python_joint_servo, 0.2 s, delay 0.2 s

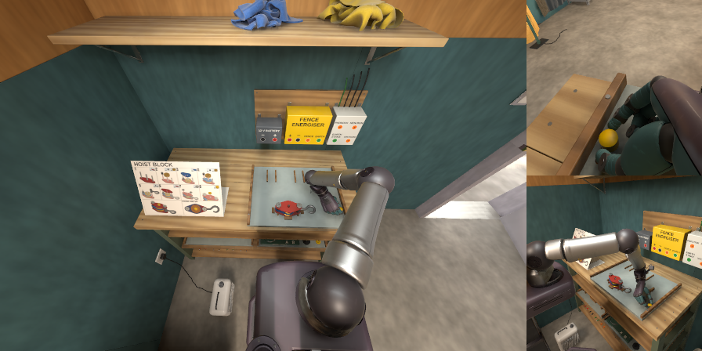R joints 32 86 38 72 99 -95 42, 479 -239 32, 8 -67 -73, -99 -12 0, 13, tips 15 26 124, 15 66 126, 7 44 74, -10 40 66, -22 39 60. Torso joints 826. Base. Camera 19 155 866, 63 2 -78, 3 -100 0
arm.servo_j([0.556, 1.495, 0.668, 1.260, 1.728, -1.666, 0.730])
arm.gripper.move(0.013)
arm.move_thumb(0.015, 0.026, 0.124)
arm.move_index(0.015, 0.066, 0.126)
arm.move_middle(0.007, 0.044, 0.074)
arm.move_ring(-0.010, 0.040, 0.066)
arm.move_little(-0.022, 0.039, 0.060)
torso.move(0.826)
base.move(0.000, 0.000, 0.000)

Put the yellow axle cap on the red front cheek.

arm.gripper.move(0.000)
arm.move_thumb(0.015, 0.035, 0.123)
arm.move_index(0.016, 0.054, 0.123)
arm.move_middle(0.006, 0.044, 0.073)
arm.move_little(-0.021, 0.040, 0.059)
